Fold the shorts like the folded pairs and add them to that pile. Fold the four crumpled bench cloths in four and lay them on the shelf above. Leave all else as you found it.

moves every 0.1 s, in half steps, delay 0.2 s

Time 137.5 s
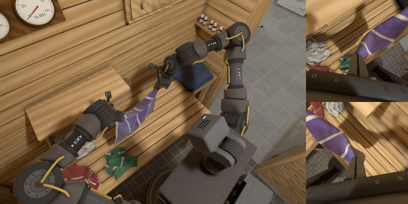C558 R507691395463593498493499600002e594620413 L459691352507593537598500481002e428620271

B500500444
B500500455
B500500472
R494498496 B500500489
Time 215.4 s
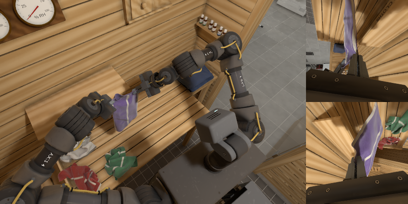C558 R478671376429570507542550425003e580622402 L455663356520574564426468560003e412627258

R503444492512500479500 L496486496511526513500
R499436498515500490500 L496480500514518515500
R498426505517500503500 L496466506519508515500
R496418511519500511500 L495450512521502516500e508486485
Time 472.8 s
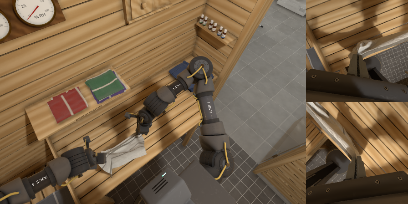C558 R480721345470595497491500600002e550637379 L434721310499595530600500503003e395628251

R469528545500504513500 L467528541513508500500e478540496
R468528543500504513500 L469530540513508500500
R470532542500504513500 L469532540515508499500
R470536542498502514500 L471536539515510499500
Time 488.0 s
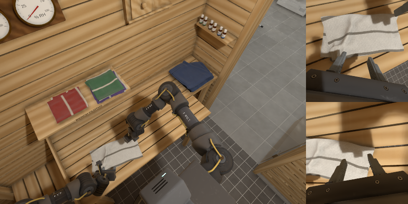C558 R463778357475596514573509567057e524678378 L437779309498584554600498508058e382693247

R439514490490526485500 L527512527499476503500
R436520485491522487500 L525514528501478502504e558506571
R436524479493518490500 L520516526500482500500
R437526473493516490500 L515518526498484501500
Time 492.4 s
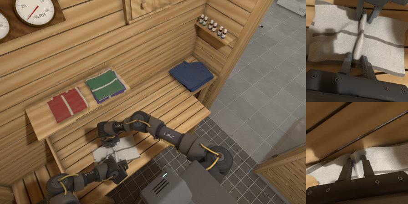C558 R435794350498600503593500537026e489694346 L446793321480584551593500537027e404703271

R499504503500500500493 L498506501498500501492
hold
hold
hold
R499504503500500500493 L498506501499500498493
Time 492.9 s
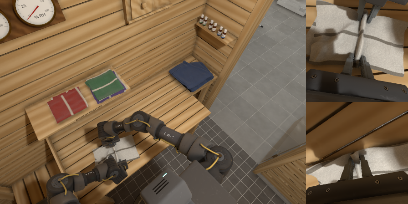C558 R435794350498600503593500537019e489694346 L446793321480584551593500536019e404703272

hold
L498506501
hold
R499504503502500499494 L498506501500500500493
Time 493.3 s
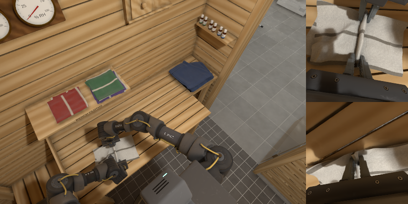C558 R435794350498600503593500537014e489694346 L446793321480584551593500536014e404703271

L497506504500500500493
L498506501498500501503
hold
L498506501
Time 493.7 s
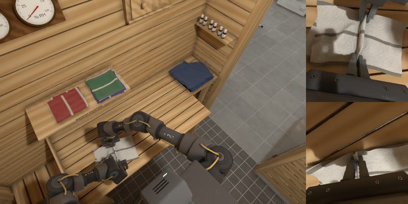C558 R435794350499600503593500537011e489694345 L446793321480584551593499536005e404703271

hold
R498502501 L498502501500500500500
hold
hold
hold
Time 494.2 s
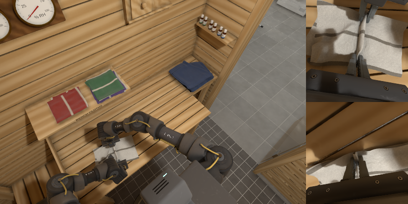C558 R435794350499600504593500537010e489694345 L446793321480584551593500536006e404703272

hold
R501502502500500500497 L500502500500500500497
R501504502500500500490
L500504500
hold
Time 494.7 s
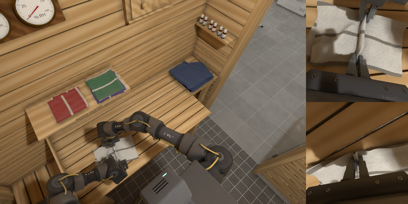C558 R435794350499600503593500537010e489694345 L446793322480584551593500536004e404703272

hold
hold
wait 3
R499484503 L500484500
R499466503 L499466498
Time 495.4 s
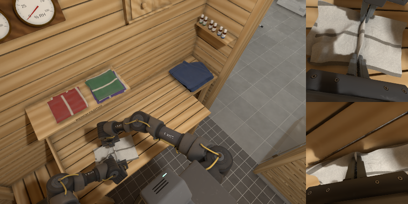C558 R435794350499600503593500537003e489694345 L446793322480583551593500536004e404703272

R499452503 L499452498
R502452499500502500500 L503452496500502500500
R504450498500504500500 L503452496
R504452498500504500500 L502452495498504501500
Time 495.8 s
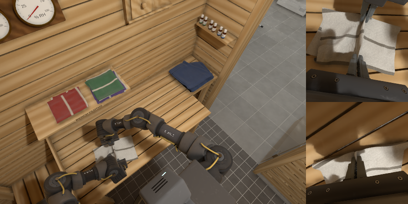C558 R435788350499600503593500537003e489690348 L446786321480584551593500536004e403700272

R504452498500504500500 L499452494498504501500
R504456496 L499456494
R503470496500502500500 L500470496500502500500
R504486498
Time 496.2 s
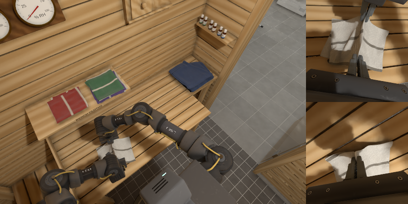C558 R435779350499600504594500534003e491684352 L446777321481584552594500534004e403693274

hold
hold
hold
hold
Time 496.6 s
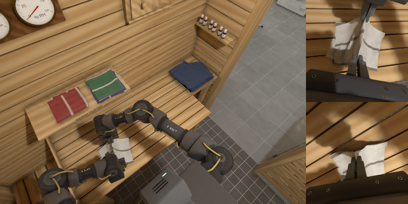C558 R436776349499600503594500534003e492681353 L446774320482584552594500533004e402690275

R500500500
L502500499
hold
L502500499
hold
R500500500
hold
R502486499500504500500 L501486497500502500500
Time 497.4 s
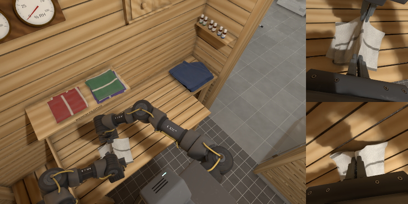C558 R436776349499600503594500534003e492681353 L446774320482584552594500533004e403691275

R504458500500508500500 L500458496500506500500e491458504
R507434501500510500500e510450515 L499436494500510500500e487428506
R511426499500512500500e509432513 L500426491499512498500e490404503
R514426497500516500500e510422511 L498426492497516499500e480410492
R516426496500522500500e511426508 L496428491498522501500
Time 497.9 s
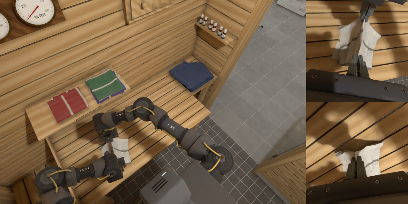C558 R436769349499600503595500530003e493677355 L446768320484583553596500530004e402683275

R518428496500526500500e516430510 L494430492500526500500
R520428495499530498500e518438509 L491430491500530500500
R523430493499530498500e520438508 L490430489499530498500e446474433
R525428492500530500500e521436505 L487430487500530500500e447474426
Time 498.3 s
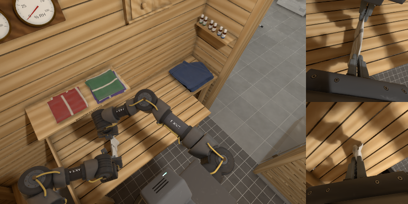C558 R439755349499600504599500517003e495662357 L445753318491584554599500516004e396669271

R521444492500524500500e518450504 L489446487502524499500
R513470496e510474502 L495470494
hold
hold
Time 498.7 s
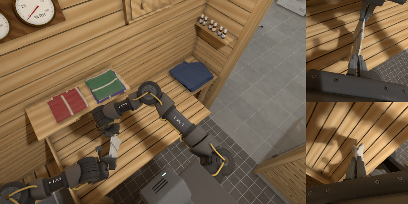C558 R443742347500600504600500498003e499651359 L443740316501584555600500497004e387663258

hold
R500498500
hold
hold
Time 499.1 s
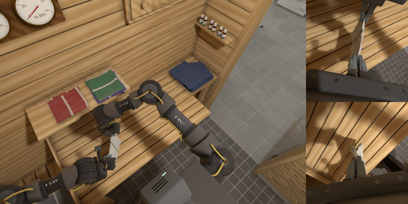C558 R444741347500600503600500496003e500650359 L443739316503583555600500495004e386662257

hold
hold
hold
hold
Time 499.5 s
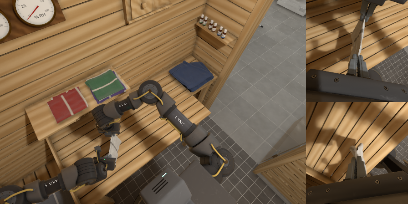C558 R444741347500600503600500496003e500650359 L443739316503583555600500496004e386662257

hold
hold
hold
hold
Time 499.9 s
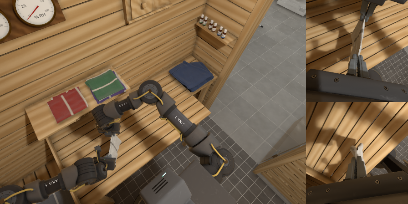C558 R444741347500600503600500496003e500650359 L443739316503583555600500496004e386662257

R524500499 L523500497
R536500500 L535500498
R495498503 L496500500498500501500
R445498505 L444498504
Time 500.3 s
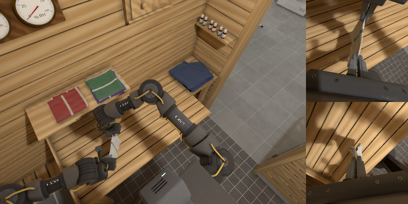C558 R446741347500600504600500496003e501650359 L445739315503583555600500495004e387662258

R451500500 L450500498
R495502494 L492502493
R547500496 L545500495
R567498504 L566496503
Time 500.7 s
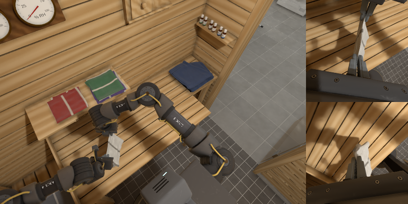C558 R440741347501600503600499496003e497651356 L439739316503584555600500496004e384663254

R515498508 L514496506
R446500505 L444500504
R441502494 L436504494
R483502488 L479504488
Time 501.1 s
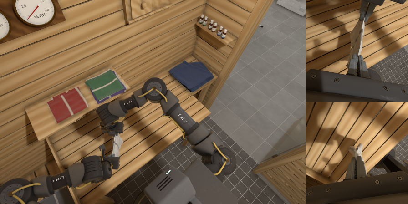C558 R447741348499600503600501496003e502650361 L446739317501584554600501496004e389662261

R521498498 L520500495
R537496511 L535494507
hold
L506500504
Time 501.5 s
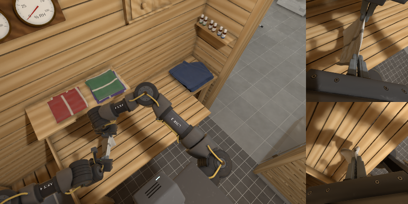C558 R442741346501600504600499497003e499651358 L440740315503583555600499496004e385663256

hold
hold
hold
hold
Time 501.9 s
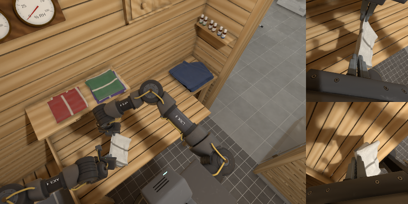C558 R444741347500600503600500496003e500651359 L443740316502584555600500496004e386663258

hold
hold
L496500496
hold
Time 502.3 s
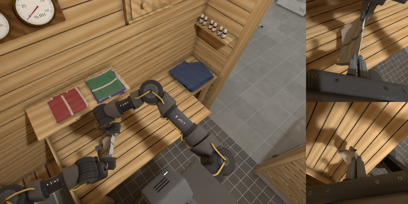C558 R445741348500600503600500496003e500651359 L444739316502584555600500496004e386663257

hold
hold
hold
hold
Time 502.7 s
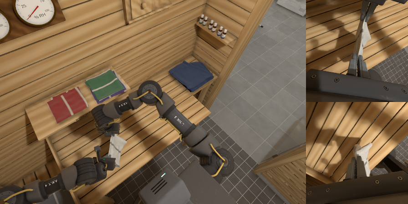C558 R444741347500600503600500496003e500651359 L443739316502584555600500496004e386663257

hold
hold
hold
hold
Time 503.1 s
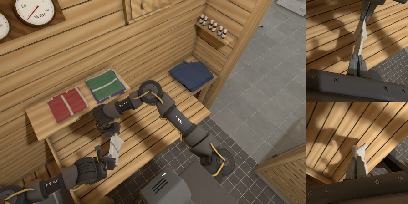C558 R444741347500600503600500496003e500651359 L443739316502584555600500496004e386663257

hold
hold
hold
hold
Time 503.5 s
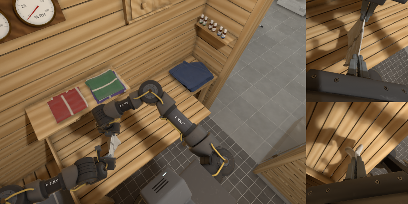C558 R444741347500600503600500496003e500651359 L443739316502584555600500496004e386663257

hold
hold
hold
hold
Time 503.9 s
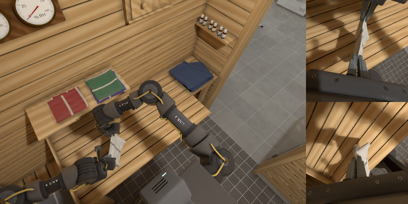C558 R444741347500600503600500496003e500651359 L443739316502584555600500496004e386663257

hold
hold
hold
hold
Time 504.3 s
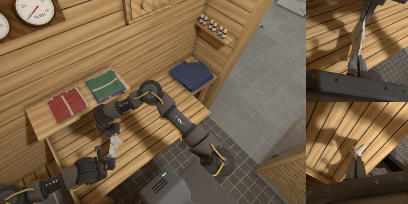C558 R444741347500600503600500496003e500651359 L443739316502584555600500496004e386663257

hold
hold
hold
hold
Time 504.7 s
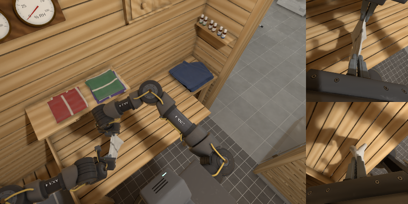C558 R444741347500600503600500496003e500651359 L443739316502584555600500496004e386663257

hold
hold
hold
hold
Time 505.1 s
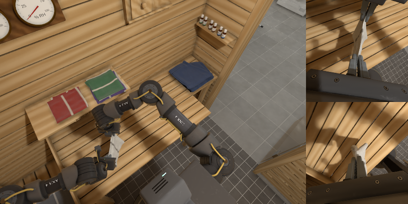C558 R444741347500600503600500496003e500651359 L443739316502584555600500496004e386663257

hold
hold
hold
hold
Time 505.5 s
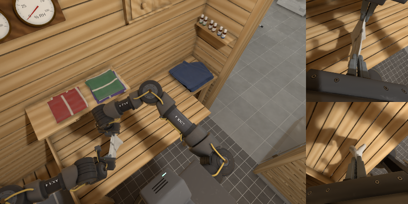C558 R444741347500600503600500496003e500651359 L443739316502584555600500496004e386663257

hold
hold
hold
hold
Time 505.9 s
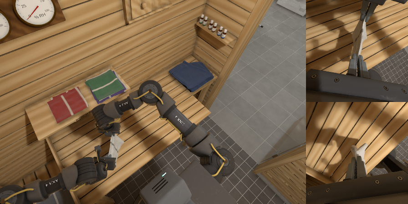C558 R444741347500600503600500496003e500651359 L443739316502584555600500496004e386663257

hold
hold
hold
hold
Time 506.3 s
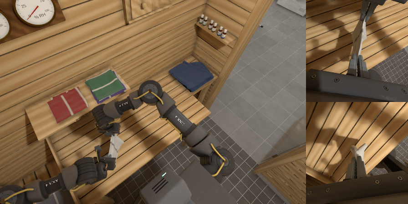C558 R444741347500600503600500496003e500651359 L443739316502584555600500496004e386663257

R510484493502516504500e510476502 L491484500502516504500e483492471
R521468485504530504500e520458504 L482468500503530505500
R528456479505538506500e525454505 L477456498505538506500
R527456478504538507500e524456504 L479456495505538506500
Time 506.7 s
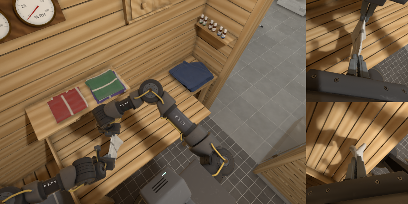C558 R445739347499600504599501490003e500650359 L442738316504583555599502490004e385663256

R522458482504538507500e521452496 L479456497505538506500
R520458486504538507500 L480458501505538506500
R518458487504538507500 L481458503505540506500
R514456488505538506500e513460489 L482458500505538506500
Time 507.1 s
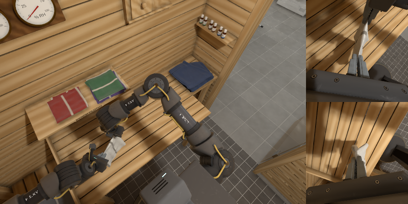C558 R450731343496600509593507465003e505640359 L437729315515582555593507465004e379661243

R511456490506538508500e510450479 L480454501506536508500
R505454493507534510500e510450479 L480452501508534512500
R500448496513526518500e512454480 L477446503513528518500
R495440498521520523500e515442472 L476442505519520524500
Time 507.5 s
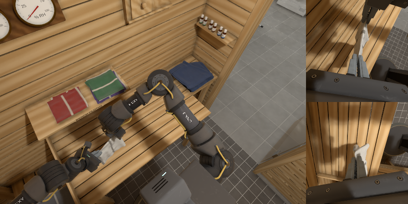C558 R452722341493599514581513443003e508632357 L434721316525581553581513443004e376659234

R493438499524516526500e514432457 L474440506522516527500
R490434498524516526500e512434452 L474434506525514528500
R487434496524514526500e505446453 L475434504525514528500
R484432495525514528500e503442440 L474434506525514528500
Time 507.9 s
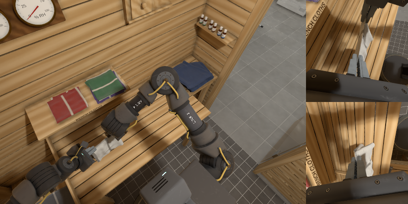C558 R451711340481594528569533435003e510621352 L429709317521577560568533435004e376653228

R483434497525514528500e502438428 L473436509523514529500
R486434498525514528500e501444426 L474434511525512528500
R484426499526510525500e505448426 L473426513524510526500
R481418503525508523500e512446418 L469416518525506523500
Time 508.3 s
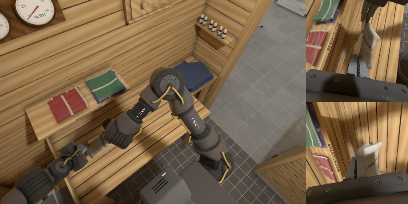C558 R448698339468583545554555437003e511609340 L424696319514569571553555436004e375648223

R475410513526504521500e519450426 L464408522524502521500
R468404521526502521500e519462444 L462406526526500521500
R461404529525500519500e515474463 L459404530526500521500
R455408536525500519500e509484473 L456410533525500519500
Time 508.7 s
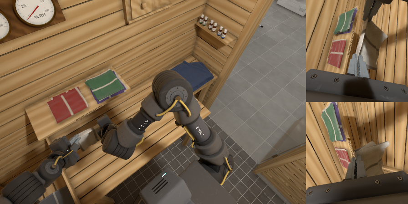C558 R444681340459568560541573446003e513599325 L418679322507558581541573445004e376644217

R449414546526500521500e498492479 L452414538526498521500
R441424552529500521500e489502483 L446424545527498522500
R437446558525500519500e476514496 L441446552525500519500
R431464564519500515500e467530519 L434466560518500513500
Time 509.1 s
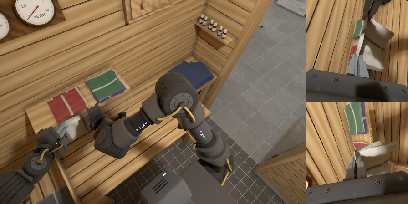C558 R434663348451551571531586459003e515595319 L409662329500543590530586459004e376641215

R429480572512500510500 L429480569513500509500
R427488577510500506500 L426486575510500506500
R429492578507498505500e465548542 L429492576507500505500
R431492577507498505500e465556551 L430492575507498505500
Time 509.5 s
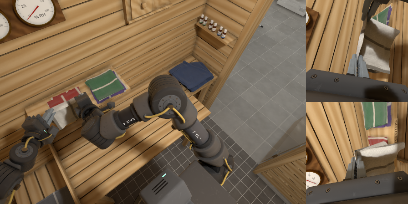C558 R421656360447538576523592469003e510599321 L396655341497532595522593469004e376645218

R432494579507500505500e464566558 L432494574507498505500
R437498574507500505500 L438498572506500504500
R459502552 L457502548
R482502522 L481502521
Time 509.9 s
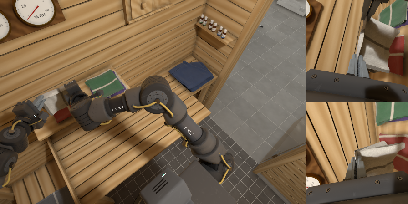C558 R407654375446533577520594474003e503610330 L382653356496528596519595474004e377648228

hold
hold
hold
hold
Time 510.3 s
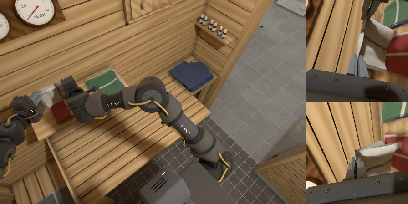C558 R403654380445531578519595475003e500615332 L378653361496527596519595474004e378649233

hold
hold
hold
hold
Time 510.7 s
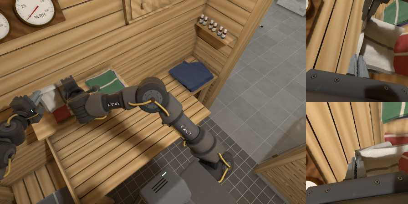C558 R403655380445531578519595475003e500615333 L378653361496527596519595474004e378649233

hold
hold
hold
hold
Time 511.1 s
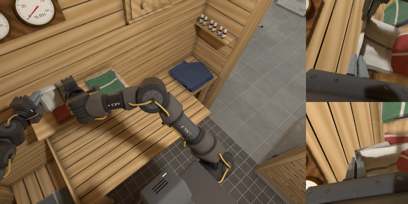C558 R404654379445531578519595475003e500615333 L379653361496527596519595474004e378649233

hold
hold
hold
hold
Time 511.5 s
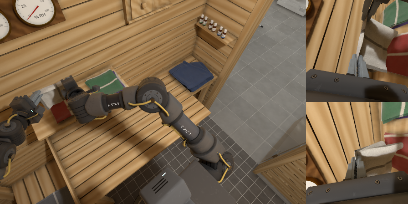C558 R403655380445531578519595475003e500615333 L379653361496527596519595474004e378649233

L500500500
hold
hold
hold
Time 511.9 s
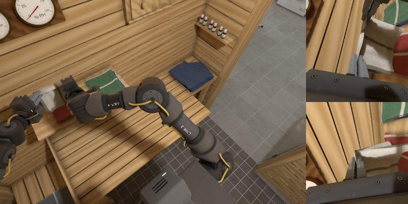C558 R403655380445531578519595475003e500615333 L379653361496527596519595474004e378649233

hold
hold
hold
hold
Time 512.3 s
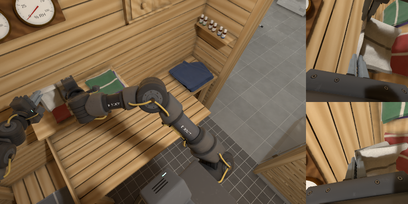C558 R404655380445531578519595475003e500615333 L379653361496527596519595474004e378649233

hold
hold
hold
hold
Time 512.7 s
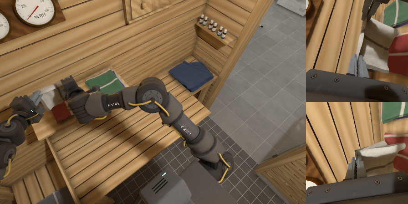C558 R404655380445531578519595475003e500615333 L379653361496527596519595474004e378649233

hold
hold
hold
hold
